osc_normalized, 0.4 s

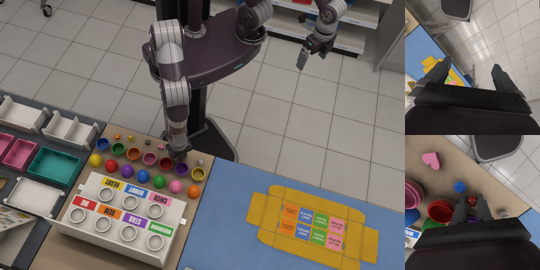R 245 -253 18, -1 1 -100, 8 100 1, 25. L 325 257 424, 0 0 -100, 0 100 0, 94. Base. Camera 850 -556 1405, -41 28 -87, 52 85 3

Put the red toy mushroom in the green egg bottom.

[-0.010, -0.011, 0.099, 0.000, 0.000, 0.000, 0.65, 0.000, 0.000, 0.000, 0.000, 0.000, 0.000, -1.00, 0.000, 0.000, 0.000]
